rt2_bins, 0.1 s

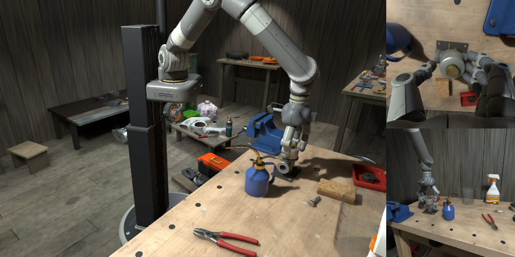R 597 -238 106, 0 0 -100, 33 94 0, 67, tips 0 -46 176, 30 44 178, 0 45 178, -30 44 178. Camera 501 -1148 558, -26 87 -41, 96 29 1

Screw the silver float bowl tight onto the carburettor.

0 129 128 128 128 128 169 143 128 128 128 128 128 128 128 128 128 128 128 128
